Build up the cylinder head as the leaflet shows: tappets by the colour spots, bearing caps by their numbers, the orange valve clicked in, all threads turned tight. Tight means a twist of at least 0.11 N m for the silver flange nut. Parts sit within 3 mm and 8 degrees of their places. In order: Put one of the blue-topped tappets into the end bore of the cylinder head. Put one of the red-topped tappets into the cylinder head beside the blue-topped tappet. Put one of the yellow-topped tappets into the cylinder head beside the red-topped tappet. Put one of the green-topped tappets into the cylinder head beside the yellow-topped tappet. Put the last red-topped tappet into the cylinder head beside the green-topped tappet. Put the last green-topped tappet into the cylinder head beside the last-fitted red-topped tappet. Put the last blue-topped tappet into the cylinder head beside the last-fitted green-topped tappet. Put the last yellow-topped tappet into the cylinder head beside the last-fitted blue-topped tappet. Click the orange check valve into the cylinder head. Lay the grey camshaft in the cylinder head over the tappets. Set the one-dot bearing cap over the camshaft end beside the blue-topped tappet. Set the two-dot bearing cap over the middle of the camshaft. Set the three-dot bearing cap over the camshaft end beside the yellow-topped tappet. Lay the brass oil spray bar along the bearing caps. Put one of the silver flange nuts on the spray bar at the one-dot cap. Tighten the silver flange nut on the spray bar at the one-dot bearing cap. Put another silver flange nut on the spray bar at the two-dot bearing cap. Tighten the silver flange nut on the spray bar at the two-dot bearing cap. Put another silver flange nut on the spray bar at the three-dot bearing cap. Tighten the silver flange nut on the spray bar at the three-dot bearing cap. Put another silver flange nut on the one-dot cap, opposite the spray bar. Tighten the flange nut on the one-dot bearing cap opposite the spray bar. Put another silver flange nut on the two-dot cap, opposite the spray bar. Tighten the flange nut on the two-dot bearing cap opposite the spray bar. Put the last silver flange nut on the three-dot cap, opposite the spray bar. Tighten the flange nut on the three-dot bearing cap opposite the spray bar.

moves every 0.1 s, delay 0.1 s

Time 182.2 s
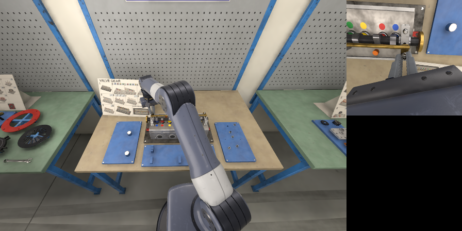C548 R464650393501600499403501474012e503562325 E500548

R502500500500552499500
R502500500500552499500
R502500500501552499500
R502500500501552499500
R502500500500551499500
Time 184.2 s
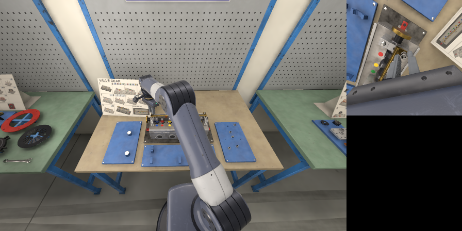C548 R464650393500600500420500560018e503562324 E500548

R501499499500448500500
R501499499500447501500
R501499499500447501500
R501499499500448500500
R501499499500448500500
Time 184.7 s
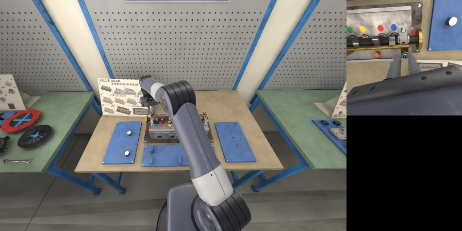C548 R464650393500600500407500464018e503562324 E500548

R501499499500447500500
R502499499500448501500
R501499499500448501500
R501499499500448500500
R500498499500448500500
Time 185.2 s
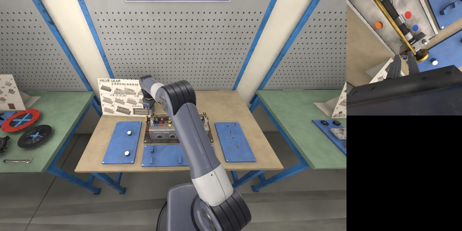C548 R464650393500600500480500402018e503561324 E500548

R501499499500447501500
R501499499500447501500
R501499499500448501500
R501499499500448500500
R502499499500448500500
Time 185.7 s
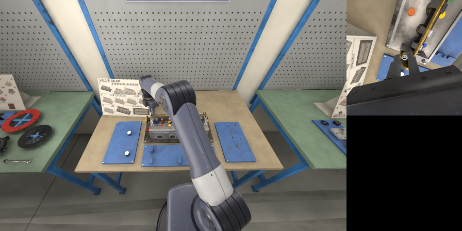C548 R464650393500600500572500431018e503561324 E500548

R501499499500447501500
R501499499500451501500
R501499499500470501500
hold
hold
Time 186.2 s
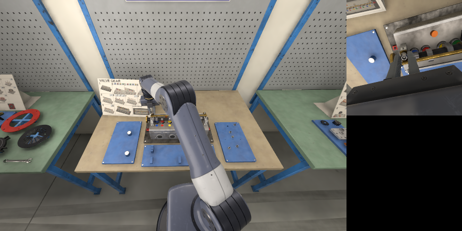C548 R464650393499600500600501510018e503562324 E500548

R501499499501500500489
hold
R502499499500500500500
hold
hold
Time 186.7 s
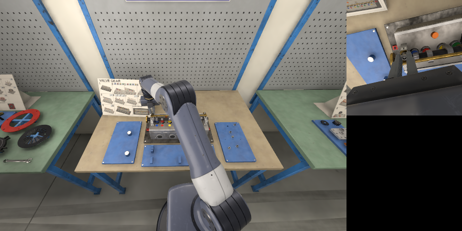C548 R464650393499600500599501511012e503561324 E500548

hold
R502499499500522500500
R502499499500545499500
R501499499500553499500
R501499499500552499500
R501499499500553499500
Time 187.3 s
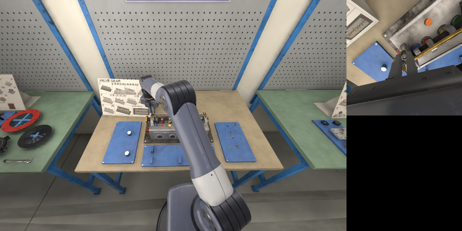C548 R464650393500600500591501459012e503561324 E500548

R501499499500552499500
R501499499500553500500
R501499499500553500500
R501499499500553500500
R501499500500553499500
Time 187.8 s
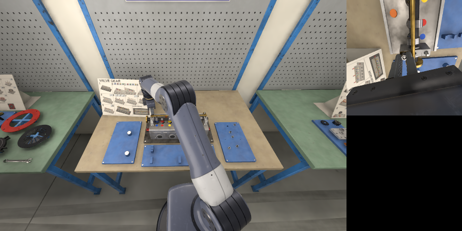C548 R464650393500600500514500401012e503561324 E500548

R501499500500553499500
R501499500501552500500
R501499500501553500500
R501499500501553499500
R501499501501553499500
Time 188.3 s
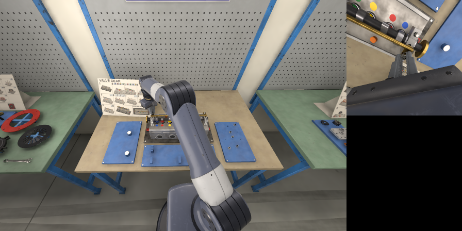C548 R464650393501600500424500435012e503562324 E500548

R501499501501552500500
R501499501501552500500
R502499501500553500500
R502499501500553500500
R502499501501553499500
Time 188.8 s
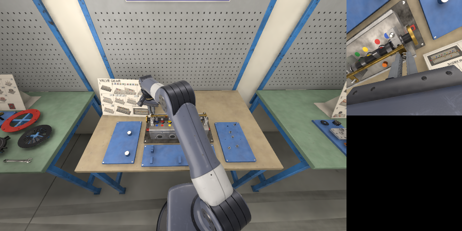C548 R464650393500600499404500530012e503562325 E500548

R502499501501552499500
R502499500501553499500
R502499500500553499500
R503499500500552499500
R503499500500552499500
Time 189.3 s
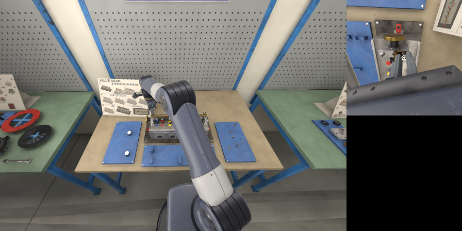C548 R463650393499600499474501597012e503562324 E500548

R503499500500548499510
R503498500500531499506
R502497499500507499500
R501498498500479500500
R500499498500457500500
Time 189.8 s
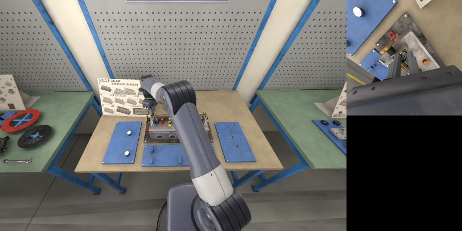C548 R464650393499600499538501592018e503562324 E500548

R501499499500448500500
R501499499500448501500
R502499499500448501500
R502499499500448501500
R501499499500447501500
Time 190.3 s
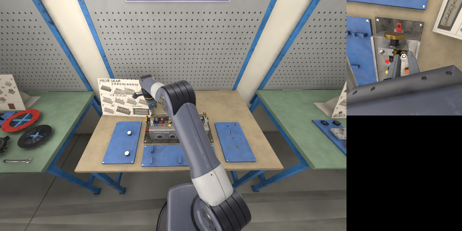C548 R464650393500600499450501587018e503562324 E500548

R501499499500447500500
R501499499500447500500
R501499499500448501500
R501499499500448501500
R501499499500448501500
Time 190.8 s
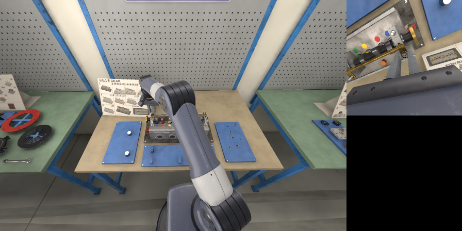C548 R464650393501600500400501504018e503562324 E500548

R501499499500448500500
R501499499500448500500
R501499499500447501500
R501499499500447501500
R502499499500447501500
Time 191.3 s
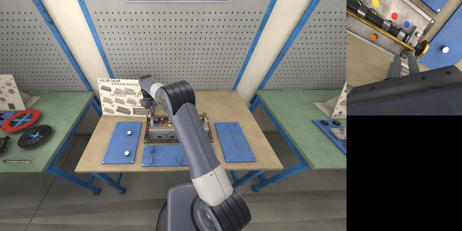C548 R464650393501600500443500418018e503562324 E500548

R501499499500448500500
R501499499500448500500
R501499499500447501500
R501499499500447501500
R501498499500448501500
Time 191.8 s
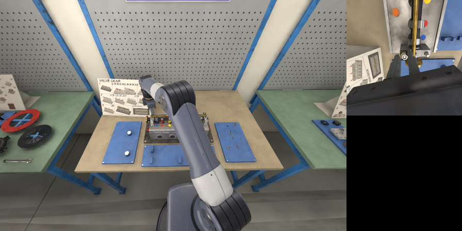C548 R464650393500600500539500408018e503562324 E500548

R501499499500447501500
R501499499501448501500
R501499499501448501500
R501498499500450500500
R501499499500470500500
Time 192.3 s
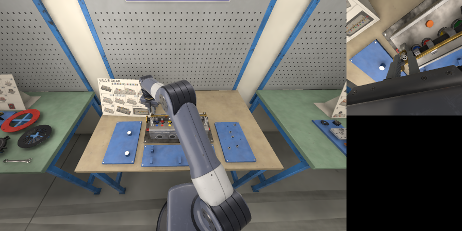C548 R464650393499600501599501484018e503561324 E500548

hold
hold
R502499499500500500489
hold
hold
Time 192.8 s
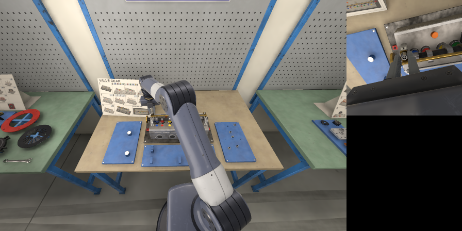C548 R464650393500600500599500511014e503561324 E500548

hold
hold
R501499499500500500495
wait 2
R502500499500523500500
R502500499500545500500
R502500499500552499500
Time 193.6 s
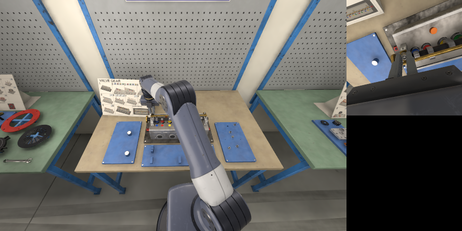C548 R464650393499600500599501487012e503561324 E500548

R501500499500552499500
R501500499500553499500
R501500499500553499500
R501500499500553500500
R501500499500553500500
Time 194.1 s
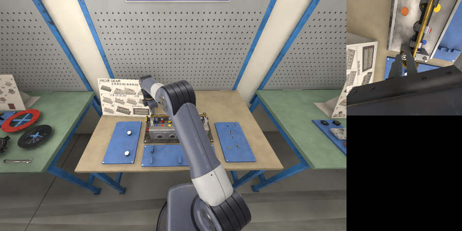C548 R464650393500600500543500410012e503561324 E500548

R501500500500553499500
R501500500500553499500
R501500500501552500500
R501500500501553500500
R501500500500553500500
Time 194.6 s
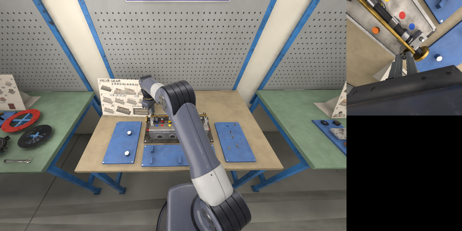C548 R464650393501600500447500415012e503562324 E500548

R501500500500552499500
R501500500501553499500
R501499501501553499500
R501499501501554500500
R502499501501553500500
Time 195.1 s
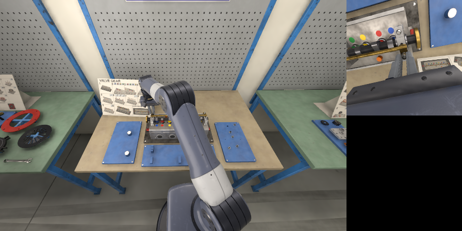C548 R464650393501600499400501500012e503562325 E500548

R502499501501552500500
R502499500500552499500
R502499500500553499500
R502500500501554499500
R502500500501553499500
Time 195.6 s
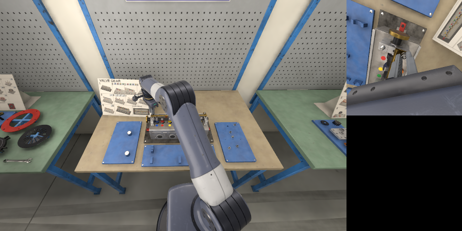C548 R463650393500600499447501585012e503562325 E500548

R502500500500552499500
R502499500500552499500
R503499500500549499510
R503498500500531499506
R503498499501507500500
